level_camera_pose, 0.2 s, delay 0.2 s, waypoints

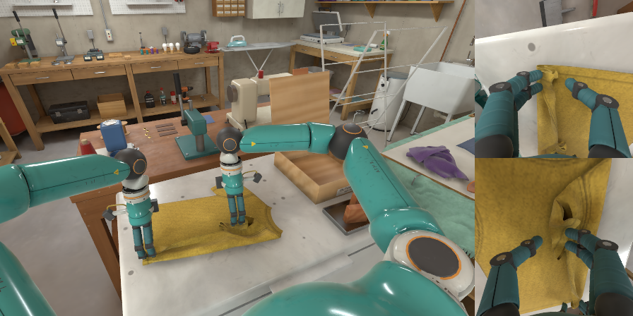R -10 538 540, 5 99 -17, 23 -17 -96, 35, tips 0 -27 146, 12 25 147, -12 25 146. L -234 543 435, 5 98 -17, -24 18 95, 35, tips 0 26 145, 12 -25 146, -12 -25 147. Base. Camera 1424, 0 53 85, 100 0 0
R497635385505599483523483404035t500500500i500500500m500500500 L441636359505598483476518595035t500500500i500500500m500500500 B500500500

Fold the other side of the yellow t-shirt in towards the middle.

R498634385504599485523485404035 L442635359504599484475516596035
